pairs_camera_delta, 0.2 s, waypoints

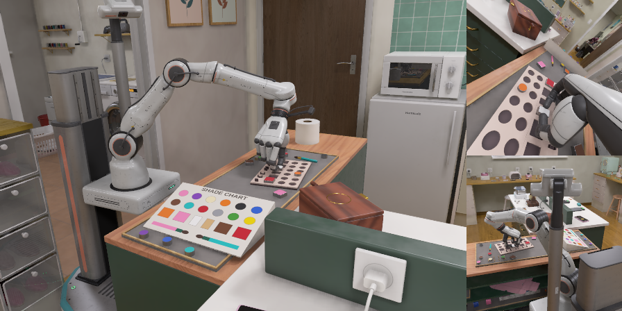R 165 52 1423, 4 95 32, -45 31 -84, 4, tips 25 49 154, 25 85 156, 9 64 89, -14 60 80, -32 60 73. Base. Camera 535, -4 -94 -33

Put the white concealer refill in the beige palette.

position x=+0 y=+2 z=+1 rotation rx=+0.0 ry=-0.1 rz=+0.0 grip=+2 thumb thumb_x=+0 thumb_y=-1 thumb_z=+0 index index_x=+0 index_y=+2 index_z=+0 middle middle_x=+0 middle_y=+0 middle_z=+0 ring ring_x=+0 ring_y=+0 ring_z=+0 little little_x=+1 little_y=+0 little_z=+0
